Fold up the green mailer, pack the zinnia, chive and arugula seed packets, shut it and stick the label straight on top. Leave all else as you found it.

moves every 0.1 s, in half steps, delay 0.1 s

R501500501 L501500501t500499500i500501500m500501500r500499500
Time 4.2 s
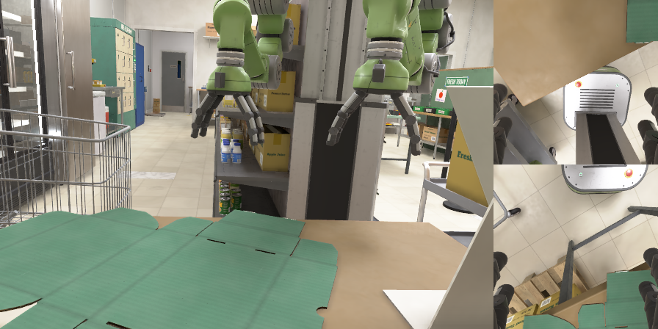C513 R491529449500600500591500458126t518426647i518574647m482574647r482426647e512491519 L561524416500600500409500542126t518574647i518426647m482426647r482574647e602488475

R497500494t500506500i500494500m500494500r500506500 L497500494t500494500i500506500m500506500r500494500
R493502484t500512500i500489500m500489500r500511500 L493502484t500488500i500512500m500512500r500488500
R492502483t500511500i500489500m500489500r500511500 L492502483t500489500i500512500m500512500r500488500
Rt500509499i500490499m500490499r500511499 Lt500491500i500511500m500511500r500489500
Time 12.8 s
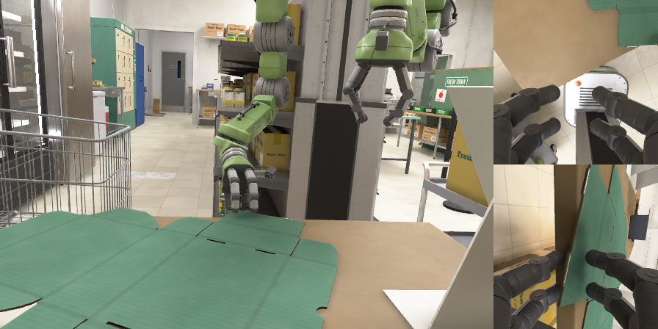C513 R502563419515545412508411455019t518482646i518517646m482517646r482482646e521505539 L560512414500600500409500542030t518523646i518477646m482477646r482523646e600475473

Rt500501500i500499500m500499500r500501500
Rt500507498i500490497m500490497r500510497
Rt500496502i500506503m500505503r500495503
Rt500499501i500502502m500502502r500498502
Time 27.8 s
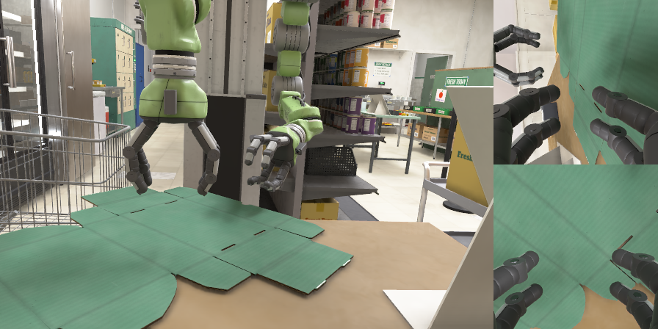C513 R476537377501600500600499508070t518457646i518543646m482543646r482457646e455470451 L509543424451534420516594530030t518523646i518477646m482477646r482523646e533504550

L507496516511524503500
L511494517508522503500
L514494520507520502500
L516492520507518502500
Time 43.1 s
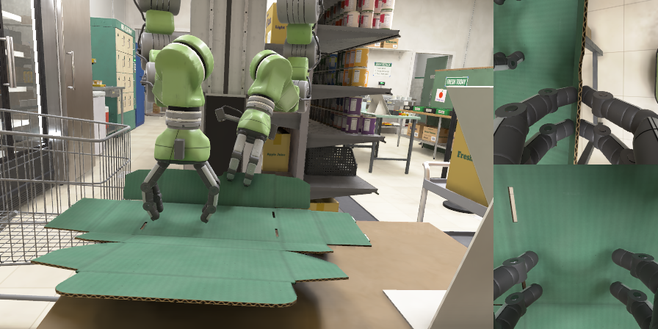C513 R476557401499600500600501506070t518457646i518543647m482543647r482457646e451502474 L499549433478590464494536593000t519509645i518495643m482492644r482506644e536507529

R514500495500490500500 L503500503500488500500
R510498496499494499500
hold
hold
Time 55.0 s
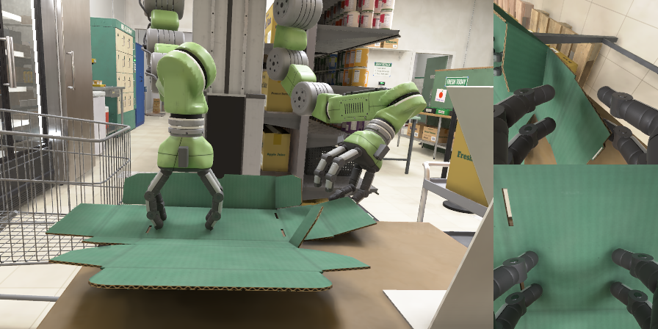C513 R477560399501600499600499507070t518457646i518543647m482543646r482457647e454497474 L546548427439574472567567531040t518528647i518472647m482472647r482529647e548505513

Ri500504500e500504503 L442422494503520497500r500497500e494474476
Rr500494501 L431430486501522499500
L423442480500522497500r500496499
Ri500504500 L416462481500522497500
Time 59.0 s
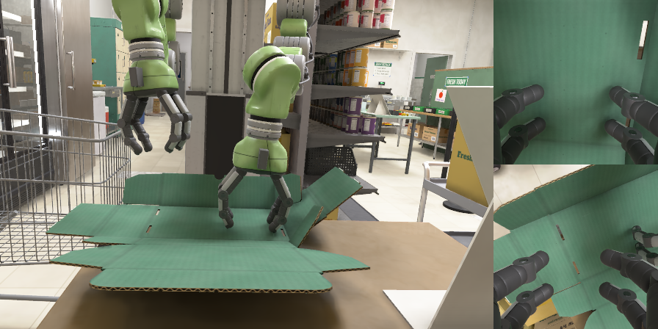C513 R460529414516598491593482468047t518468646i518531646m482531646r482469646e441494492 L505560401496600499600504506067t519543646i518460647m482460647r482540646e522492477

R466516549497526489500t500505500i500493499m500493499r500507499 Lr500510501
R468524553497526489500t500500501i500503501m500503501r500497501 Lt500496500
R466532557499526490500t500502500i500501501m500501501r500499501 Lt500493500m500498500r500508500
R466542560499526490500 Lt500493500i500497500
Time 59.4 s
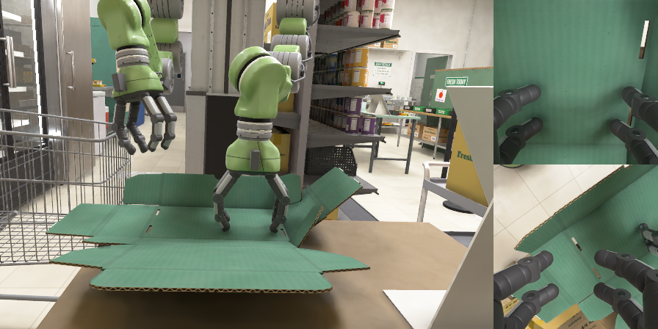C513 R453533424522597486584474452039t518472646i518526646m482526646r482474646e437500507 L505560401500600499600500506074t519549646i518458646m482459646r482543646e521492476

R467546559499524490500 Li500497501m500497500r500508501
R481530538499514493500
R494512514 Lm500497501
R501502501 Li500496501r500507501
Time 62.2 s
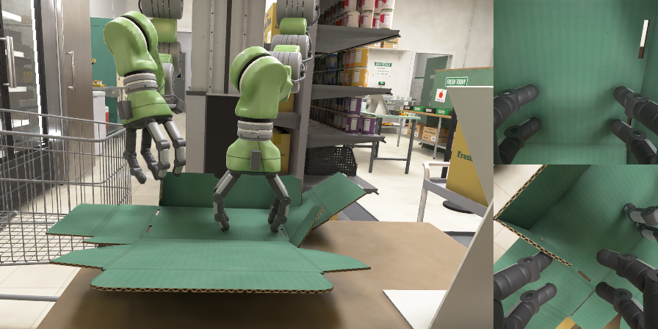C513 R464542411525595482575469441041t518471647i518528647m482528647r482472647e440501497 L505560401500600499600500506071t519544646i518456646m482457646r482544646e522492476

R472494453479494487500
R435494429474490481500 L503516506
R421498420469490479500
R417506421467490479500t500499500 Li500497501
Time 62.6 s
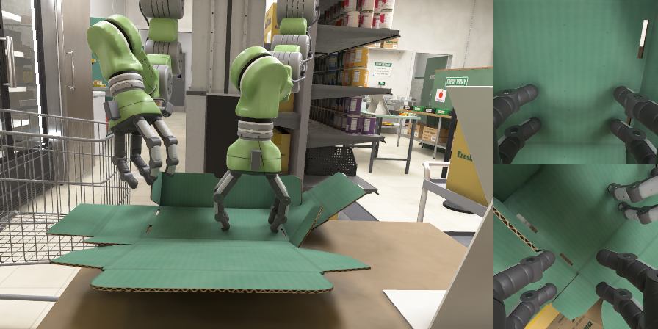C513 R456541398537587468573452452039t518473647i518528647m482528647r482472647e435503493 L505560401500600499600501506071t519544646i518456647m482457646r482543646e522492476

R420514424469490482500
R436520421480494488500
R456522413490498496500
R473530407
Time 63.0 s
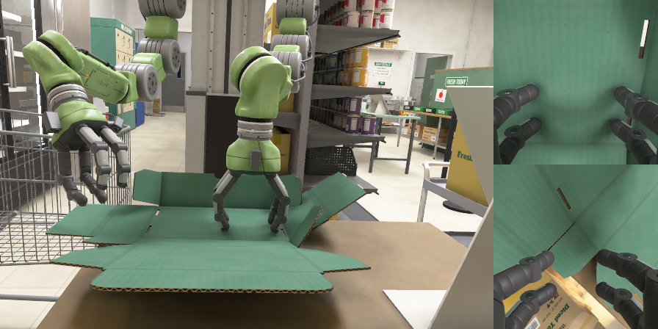C513 R444544383547578459570439463040t518472647i518528647m482528647r482472647e429503487 L505560401500600499600501506071t519544646i518457647m482457646r482544647e522492476

R485536412 Lr500504501
R496544432499502501500
R508548456
R526536481
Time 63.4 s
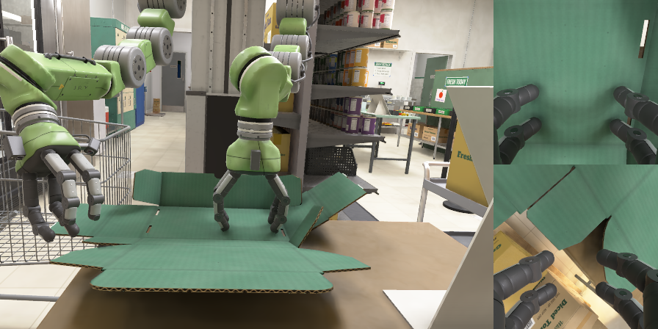C513 R442554366547578458570438464040t518472647i518528647m482528647r482472647e426493468 L505560401500600499600500506071t519544646i518457647m482457646r482544647e522492476

R538510497 Li500497500
R539478509
R535454516
R539438521 Lr500503501
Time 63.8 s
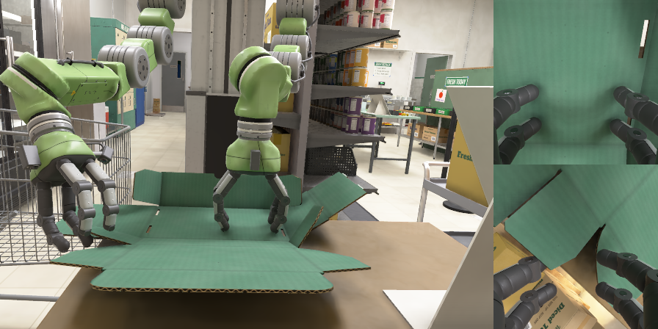C513 R449551367546578457570439464041t518471647i518528647m482528647r482472647e429495470 L505560401500600499600500506071t519544646i518457646m482457646r482544647e521492476

R547436524
R563448520
R575464515
R582486508t500502499 Li500498501
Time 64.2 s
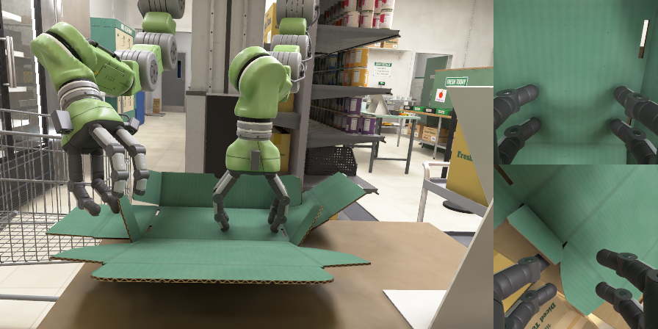C513 R461540371546578457570439464041t518471647i518528647m482528647r482472647e435496475 L505560401500600499600500506071t519544646i518456646m482457646r482544647e521492476

R572504506
R522502518t500502499
R465490533 Lr500503500
R424484550
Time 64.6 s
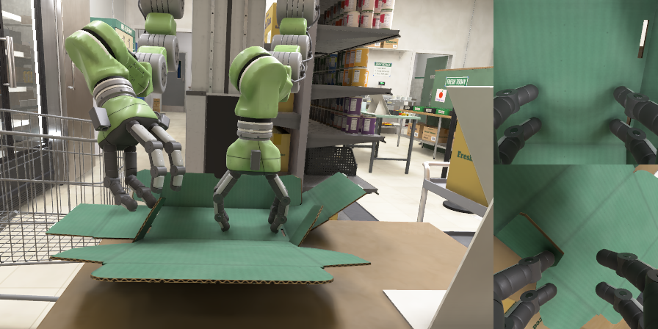C513 R468539373546578457570439464040t518473646i518528647m482528647r482472647e438497476 L505560401500600499600500506071t519544646i518456646m482457646r482543647e521492476

R412488561 Li500499501
R416498566502496496500
R425506569503494494500t500499501 Lr500502501
R432512570506490494500
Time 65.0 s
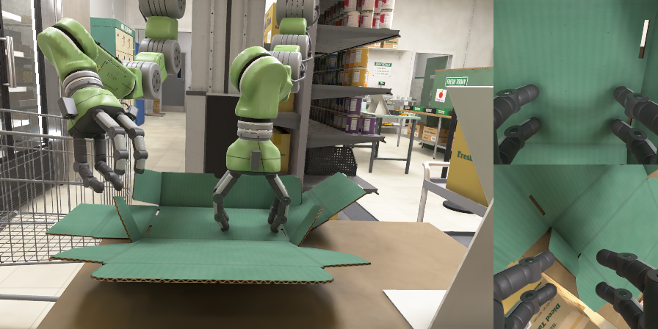C513 R449538388548577458570437465039t518473646i518528647m482528647r482472647e430502489 L505560401499600499600501506071t519544646i518457647m482457646r482544646e522492476

R434516573506488494500
R434520573506486492500 Li500499501
R436526572506488492500
R439532569506488492500 Lr500501501
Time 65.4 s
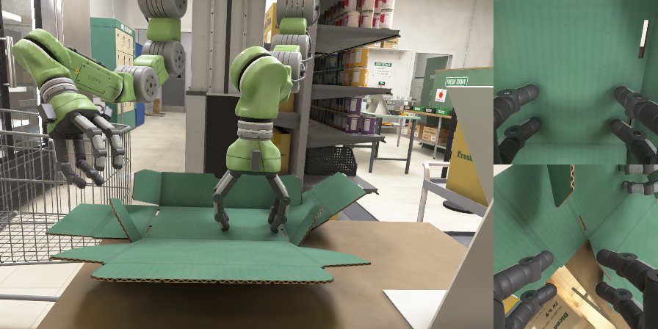C513 R435542403555576465569435468040t518472647i518528647m482528647r482472647e425505497 L505560401499600499600501506071t519544646i518457647m482457646r482544646e522492476

R440538568506488492500
R442546564506488492500
R448552558504488493500
R468534536
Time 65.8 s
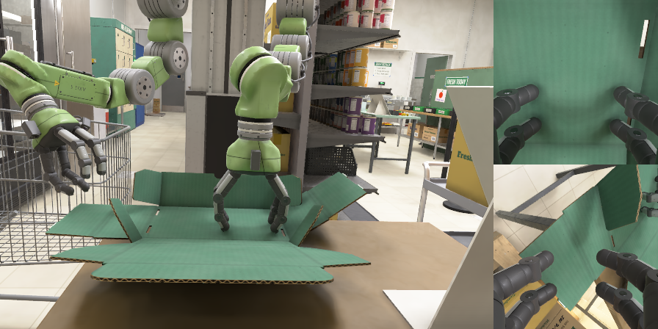C513 R423551416562573472567432472040t518472647i518528647m482528647r482472647e421506501 L505560401500600499600501506071t519544646i518457647m482457646r482544646e522492476

hold
R501500501 Li500499501
Lr500500501
R503506500
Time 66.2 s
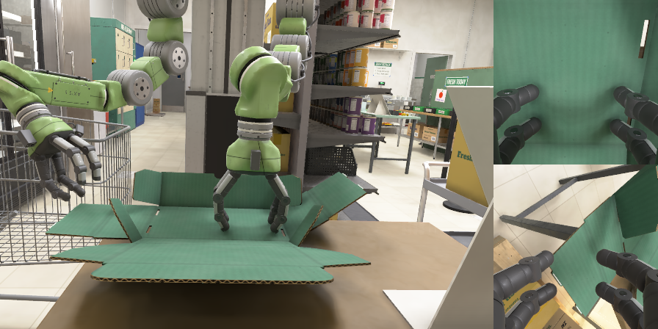C513 R422552418563573473567432472040t518472647i518528647m482528647r482472647e420507502 L505560401500600499600501506071t519544646i518457647m482457646r482544647e522492476

R504532499
R510558499
R534546501 Li500500501r500500501
R552512503501498501500
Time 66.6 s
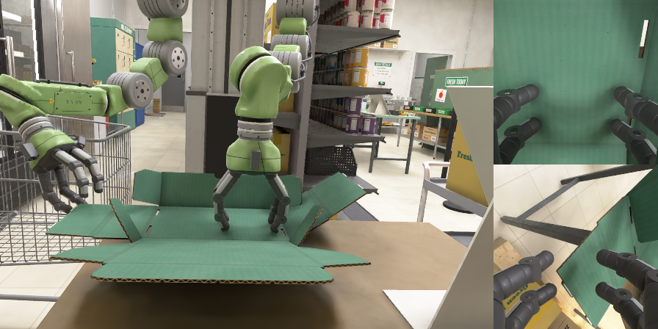C513 R424561418563573474567431472040t518472647i518528647m482528647r482472647e422509502 L505560401500600499600500506071t519544646i518457647m482457646r482544647e522492476

R545468504501494501500
R525436503501490501500 Lr500499501
R521416502500484503500
R531414504500482503500 Li500501500
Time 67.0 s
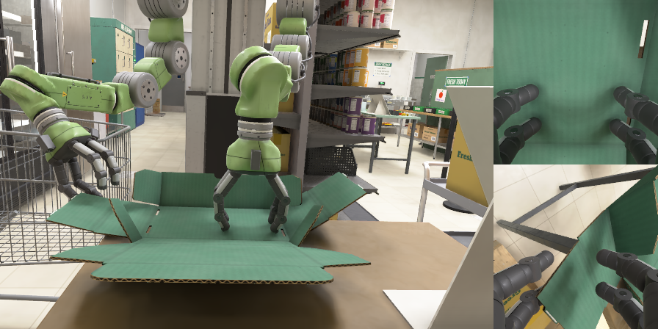C513 R431550419563574478570433477040t518472647i518528647m482528647r482471647e424506502 L505560401500600499600500506071t519544646i518456647m482457646r482543647e522492476

R545416504501480501500
R557422501501480501500
R569430495503478503500
R579442491501478504500r500503499
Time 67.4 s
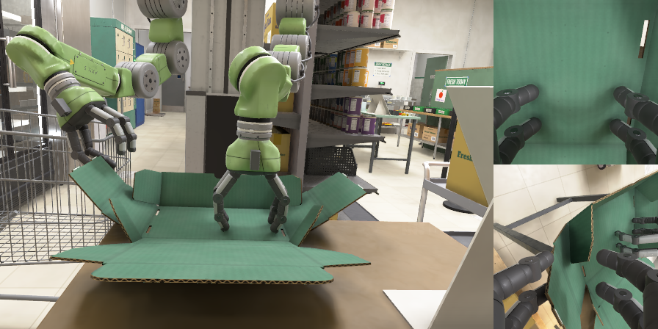C513 R442534419564576488575435486040t518472647i518528647m482528647r482470647e426499499 L505560401500600499600500506071t519544646i518457646m482457646r482544647e521492476

R586460492500478503500
R591478497500480503500r500504499
R595490498501478501500 Lr500499500
R588494499501480501500 Lr500498500
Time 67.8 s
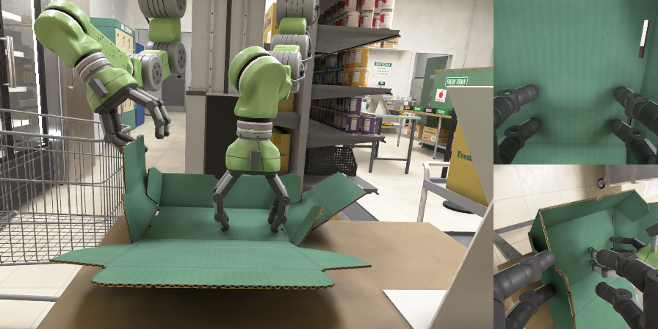C513 R460528419563578498578437498039t519473647i518528647m482528647r482472646e432496494 L505560401500600499600500507071t519544646i518457646m482457646r482544647e521492476

R530486497500488500500t500499500
R468472495
R435458496r500502500 Li500502501
R438452496500498500500r500499500
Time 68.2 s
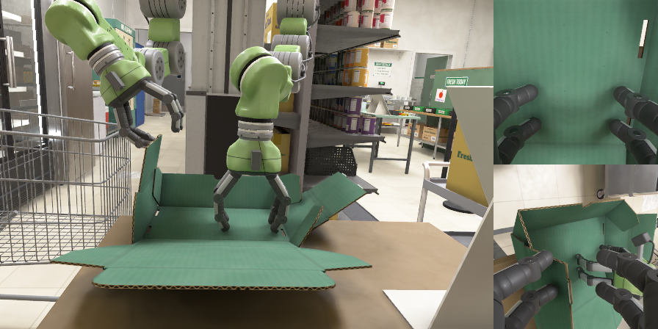C513 R459523418563578501578437502041t519471647i518528647m482528647r482473646e431491492 L505560401500600499600500507072t519544646i518456646m482457646r482543646e522492476

R454446492
R471448487499500501500 Li500502501r500498501
R488468481497502506500 Li500502501
R499490476493502510500t500501500i500499500m500499500
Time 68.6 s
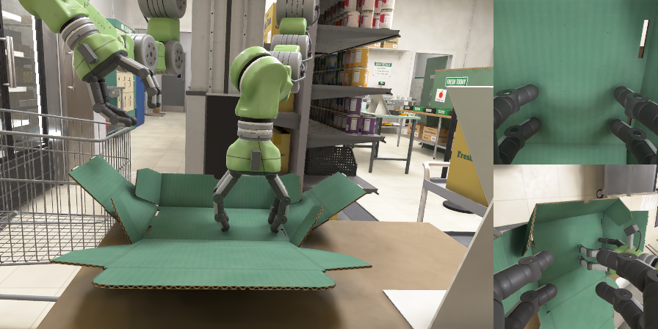C513 R451513415562579501578438503041t519471647i518528647m482528647r482472646e428484488 L505560401500600499600501507071t519544646i518456647m482457646r482543646e522492476

R505504470488502517500 Li500503501
R508508465482504522500t500502500r500501501
R509510461480506525500t500504499i500495499m500495499r500505499 Lr500498501
R511514459479506528500t500502500i500499500m500499500r500501500
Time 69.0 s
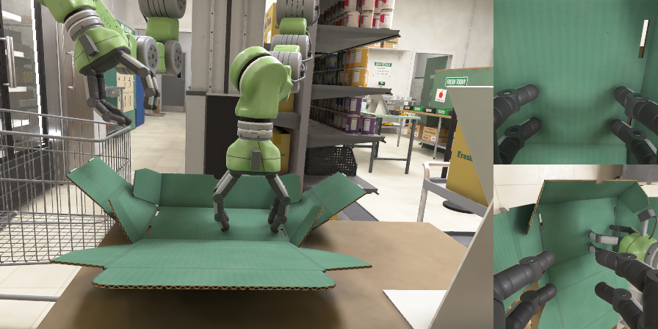C513 R452515408550586490587450507037t519474647i518526646m482526646r482473646e431488486 L505560401500600499600500507071t519544646i518456647m482457646r482544646e522492476

R511516456478506529500r500501500 Lr500497501
R511516454475506529500i500500501m500500501
R508518454477506528500
R505520453480506525500t500501500 Li500503500
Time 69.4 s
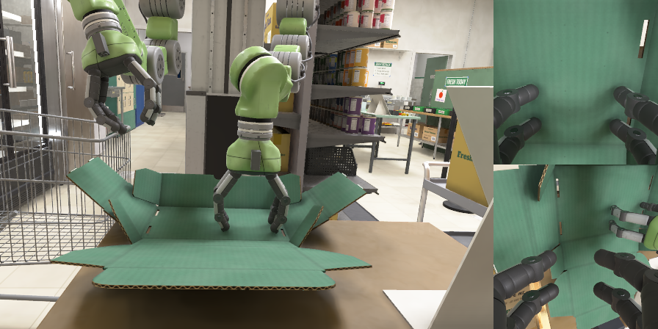C513 R453518399534591477594468509035t519474647i518526647m482526647r482474646e434492484 L505560401500600499600500507071t519544646i518456647m482457646r482543647e522492476

R504526452482506522500r500501500 Li500504500
R504530449482506522500i500499500m500499500r500501500
R504536446482504522500
R503542445481504521500m500499500
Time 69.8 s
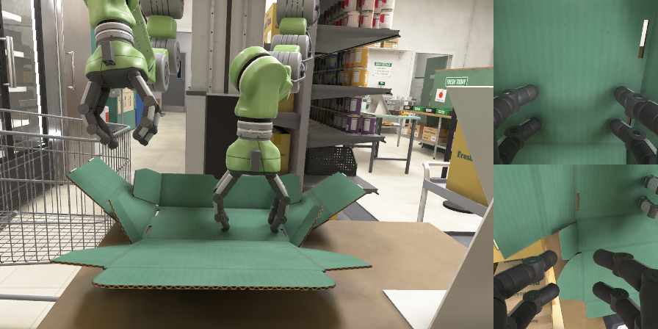C513 R454525387516592463599487509033t519475647i518525647m482525647r482475646e439497481 L505560401500600499600500507071t519544646i518456646m482457646r482543647e521492476

R501548443483504519500t500501500r500501500 Li500504501
R501546446484506518500 Lr500497501
R502530465488504514500
R502512487
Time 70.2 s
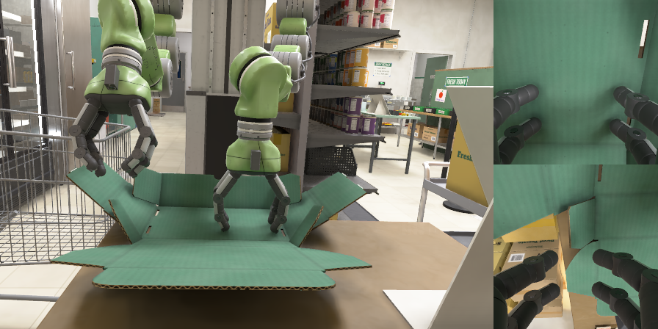C513 R453533376504588454600500507032t519476647i518524647m482524647r482476646e443499479 L505560401500600499600500507071t519544646i518456647m482457646r482543647e522492476

R500502500 Li500505501
Lr500497501
hold
hold
Li500505500
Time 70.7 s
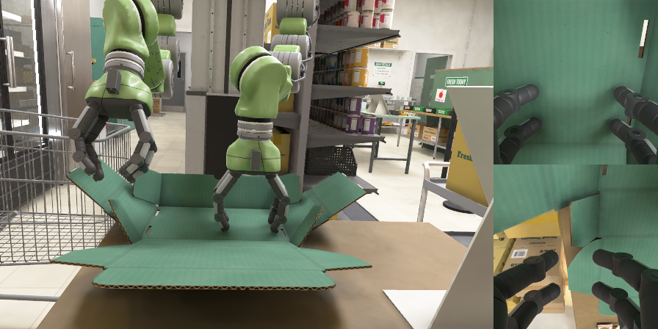C513 R453533376503588453600500507032t519476647i518524647m482524647r482476646e443500479 L505560401500600499600500507071t519544646i518457647m482457646r482543647e522492476

R500502500
Lr500496500
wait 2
R499516490t500502500i500497499m500497499r500502500
R498532480t500506498i500490497m500490497r500508498
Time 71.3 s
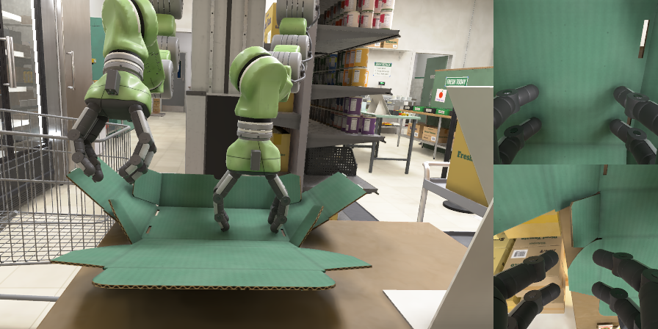C513 R453534376503588453600500507032t519476647i518524647m482524647r482476646e443500479 L505560401500600499600500507071t519544646i518456646m482457646r482544646e522492476

R498536477t500504500i500496500m500496500r500504500 Li500506500
R505532482t500504499i500494499m500494499r500506499
R517528486t500511497i500486495m500486495r500515495
R529524489t500503501i500497501m500497501r500502501 Lr500495501
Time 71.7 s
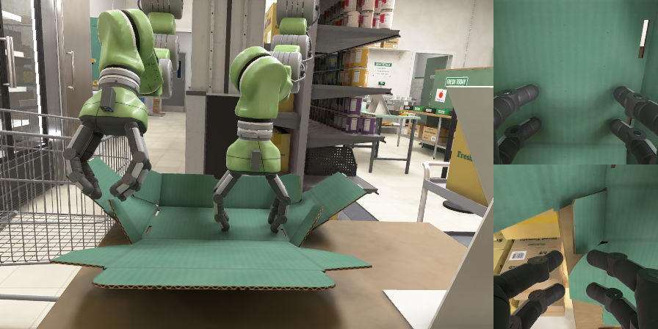C513 R453541371503588453600500506020t519482646i518517646m482517646r482482645e443499476 L505560401500600499600500507071t519544646i518456646m482457646r482544646e522492476

R534512495t500502502i500499502m500500502r500501502 Li500506501
R534506501t500500501i500500501m500500501r500500501
R531500504t500511496i500485494m500485494r500515494 L504518507
R525500503t500514493i500480491m500480491r500520491 L504522507
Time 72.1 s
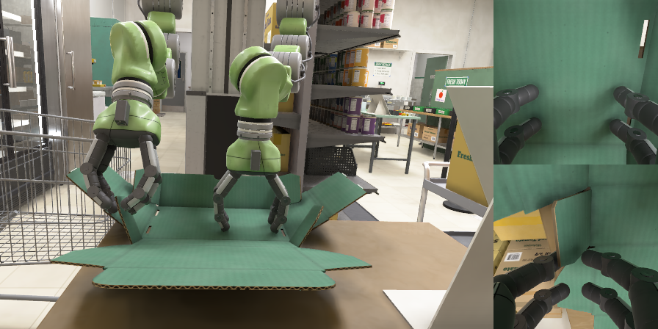C513 R460544371503588453600500506010t519486646i518512645m482512645r482487645e446499476 L505560401500600499600500507071t519544646i518456647m482457646r482543647e522492476

R516498502t500517492i500477488m500477488r500524488 L504526507
Rt500518490i500477486m500476486r500524486 L504528507i500507501
R501500499t500518490i500476486m500476486r500524486
R501500499
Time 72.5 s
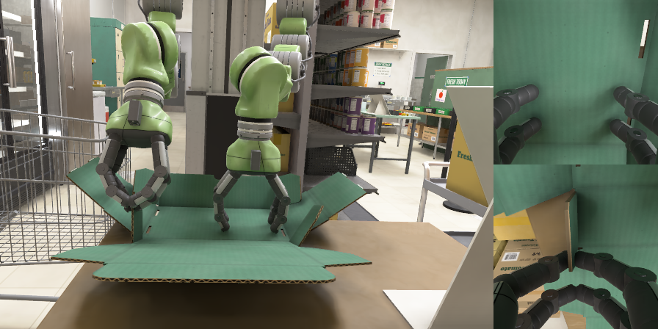C513 R462544371503588453600500507000t519492644i518505643m482505643r482495643e447499476 L505560401500600499600501507071t519544646i518457646m482457646r482544646e522491476

R503496506499500499500 Lr500494501
R501492516496500498500r500524486
R501488524494500500500
R501488530493500501500
